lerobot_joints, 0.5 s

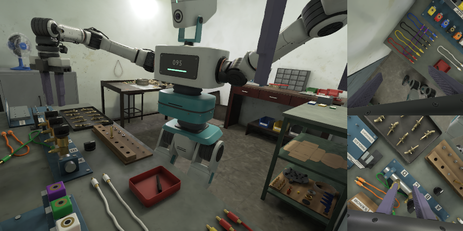R joints 113 42 -109 79 -73 91 9, 533 -284 991, 0 0 -100, -42 91 0, 40. L joints 145 49 -131 60 117 -110 40, 463 464 1175, 0 0 -100, 59 -81 0, 128. Torso joints 327. Base. Camera 811 461 1195, -78 -54 -32, -59 81 8
{"right_j1.pos": 113.3, "right_j2.pos": 42.4, "right_j3.pos": -109.0, "right_j4.pos": 79.2, "right_j5.pos": -72.6, "right_j6.pos": 90.5, "right_j7.pos": 8.9, "right_grip.pos": 31, "left_j1.pos": 145.2, "left_j2.pos": 48.7, "left_j3.pos": -131.0, "left_j4.pos": 60.5, "left_j5.pos": 116.9, "left_j6.pos": -110.1, "left_j7.pos": 39.9, "left_grip.pos": 100, "t1.pos": 327.1, "forward.pos": 0.0, "left.pos": 0.0, "turn_left.pos": 0.0}

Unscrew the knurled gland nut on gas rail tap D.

{"right_j1.pos": 110.2, "right_j2.pos": 41.4, "right_j3.pos": -114.7, "right_j4.pos": 74.2, "right_j5.pos": -72.5, "right_j6.pos": 83.6, "right_j7.pos": 49.9, "right_grip.pos": 31, "left_j1.pos": 145.3, "left_j2.pos": 48.6, "left_j3.pos": -131.0, "left_j4.pos": 60.4, "left_j5.pos": 116.9, "left_j6.pos": -110.2, "left_j7.pos": 39.9, "left_grip.pos": 100, "t1.pos": 326.6, "forward.pos": 0.0, "left.pos": 0.0, "turn_left.pos": 0.0}
